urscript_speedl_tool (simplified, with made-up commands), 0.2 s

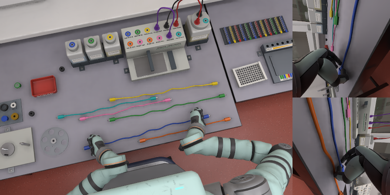R 237 1070 198, 60 78 16, -25 0 97, 4, tips 14 27 90, 15 52 91, 6 37 62. L -222 1070 78, -60 79 -15, 25 1 -97, 5, tips 14 -26 90, 15 -52 91, 5 -36 62. Base. Camera 1801, 0 97 26, 100 0 0

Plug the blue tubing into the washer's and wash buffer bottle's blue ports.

right: speedl(in_tool([0.002, 0.001, 0.004, 0.00, 0.00, 0.00]), a=5)
right: rq_move(250)
right: set_thumb([-0.003, 0.013, -0.003])
right: set_index([0.000, -0.017, -0.001])
right: set_middle([0.000, 0.000, 0.000])
left: speedl(in_tool([0.004, -0.003, 0.003, 0.00, 0.00, 0.00]), a=5)
left: rq_move(253)
left: set_thumb([-0.001, -0.016, -0.004])
left: set_index([0.002, 0.019, -0.001])
left: set_middle([0.000, 0.000, 0.000])
set_base([0.000, 0.000, 0.00])
